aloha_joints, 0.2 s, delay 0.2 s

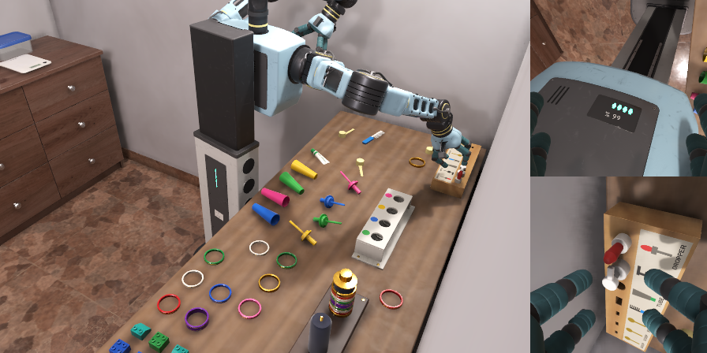R joints 69 128 -93 118 73 -37 -108, 300 -621 899, 45 -30 -84, -22 87 -43, 39, tips 19 -28 131, 19 28 131, -19 28 131, -19 -28 131. L joints 125 -11 -90 81 -24 109 9, 196 -74 1138, -49 34 -80, -6 -93 -36, 112, tips 19 66 131, 19 -66 131, -19 -66 131, -19 66 131. Torso joints 665. Base. Camera -953 -949 1665, 60 54 -59, 67 -74 0
[2.174, -0.185, -1.564, 1.416, -0.417, 1.896, 0.152, 1.00, 0.019, 0.066, 0.131, 0.019, -0.066, 0.131, -0.019, -0.066, 0.131, -0.019, 0.066, 0.131, 1.204, 2.242, -1.626, 2.056, 1.268, -0.651, -1.883, 0.35, 0.019, -0.028, 0.131, 0.019, 0.028, 0.131, -0.019, 0.028, 0.131, -0.019, -0.028, 0.131, 0.665, 0.000, 0.000, 0.000]

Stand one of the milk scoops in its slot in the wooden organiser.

[2.174, -0.185, -1.564, 1.415, -0.417, 1.896, 0.152, 1.00, 0.019, 0.066, 0.131, 0.019, -0.066, 0.131, -0.019, -0.066, 0.131, -0.019, 0.066, 0.131, 1.195, 2.227, -1.661, 2.170, 0.869, -0.602, -1.838, 0.36, 0.019, -0.028, 0.131, 0.019, 0.028, 0.131, -0.019, 0.028, 0.131, -0.019, -0.028, 0.131, 0.665, 0.000, 0.000, 0.000]
